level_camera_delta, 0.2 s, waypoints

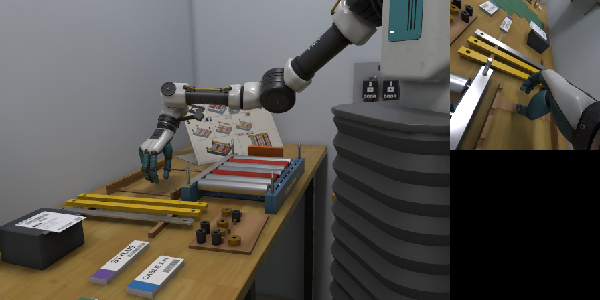R -200 319 1080, 0 100 -2, -55 -2 -84, 32, tips 15 23 124, 24 71 125, 7 70 125, -10 40 66, -22 39 59. Base. Camera 380, -1 22 97, 100 4 0

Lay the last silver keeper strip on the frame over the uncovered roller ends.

R501500500500500501501t500500500i500500500m500500500r500500500l501500499 B500500562
